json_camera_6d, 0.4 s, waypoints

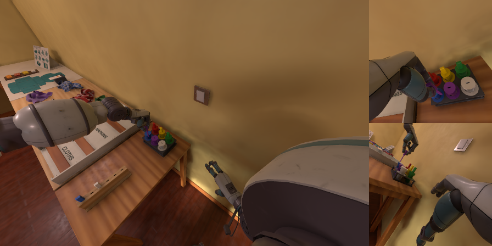R 151 295 655, -21 21 96, -30 -94 14, 119, tips 21 -14 152, 30 130 154, 6 130 154. L -237 29 755, 1 71 71, -41 65 -65, 0, tips 21 -44 153, 24 -71 155, 9 -56 78. Camera 742, 0 -71 -70
{"right": {"position": [0.151, 0.295, 0.655], "rotation": [-0.931, 0.254, -0.262, -0.296, -0.945, 0.139], "gripper": 0.119, "thumb": [0.021, -0.014, 0.152], "index": [0.030, 0.130, 0.154], "middle": [0.006, 0.130, 0.154]}, "left": {"position": [-0.237, 0.029, 0.755], "rotation": [0.914, 0.281, -0.293, -0.406, 0.647, -0.646], "gripper": 0.000, "thumb": [0.021, -0.044, 0.153], "index": [0.024, -0.071, 0.155], "middle": [0.009, -0.056, 0.078]}}

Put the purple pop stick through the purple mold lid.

{"right": {"position": [0.151, 0.295, 0.655], "rotation": [-0.931, 0.254, -0.263, -0.297, -0.945, 0.139], "gripper": 0.119, "thumb": [0.021, -0.014, 0.152], "index": [0.030, 0.130, 0.154], "middle": [0.006, 0.130, 0.155]}, "left": {"position": [-0.229, 0.018, 0.766], "rotation": [0.871, 0.342, -0.352, -0.491, 0.622, -0.610], "gripper": 0.000, "thumb": [0.022, -0.058, 0.149], "index": [0.026, -0.057, 0.150], "middle": [0.009, -0.056, 0.078]}}
